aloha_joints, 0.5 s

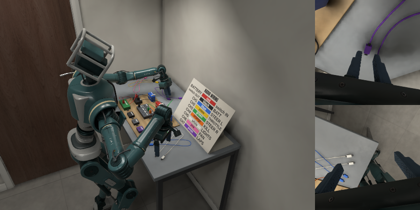R joints 113 102 -90 129 -78 111 -97, 260 -417 205, -1 1 -100, -81 -58 0, 110. L joints 61 26 -45 60 -118 87 144, 624 217 41, 16 -25 -95, 84 55 0, 25. Torso joints 394. Base. Camera -169 -1259 1109, 35 74 -57, 90 -43 -1
[1.069, 0.461, -0.791, 1.050, -2.051, 1.520, 2.508, 0.22, 1.980, 1.784, -1.562, 2.253, -1.363, 1.942, -1.685, 1.00, 0.394, 0.000, 0.000, 0.000]

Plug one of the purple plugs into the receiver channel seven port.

[1.049, 0.446, -0.809, 1.006, -2.057, 1.485, 2.456, 0.22, 1.980, 1.784, -1.562, 2.253, -1.363, 1.942, -1.685, 1.00, 0.394, 0.000, 0.000, 0.000]
